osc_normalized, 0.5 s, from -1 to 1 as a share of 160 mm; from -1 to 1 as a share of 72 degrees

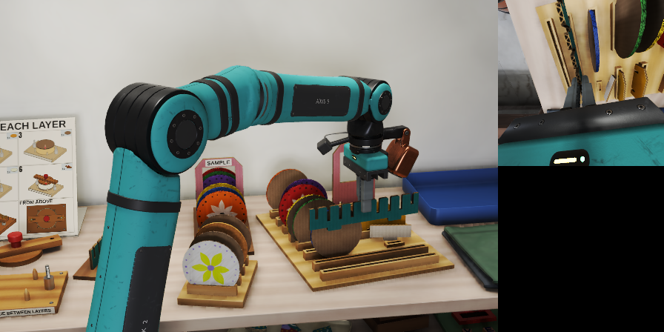R 565 -510 137, 0 0 -100, 97 24 0, 6. Camera -862 -190 716, 95 -6 -32, -7 -100 -3

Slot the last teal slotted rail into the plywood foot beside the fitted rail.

[0.161, 0.560, 0.374, 0.001, 0.003, 0.221, 0.99]
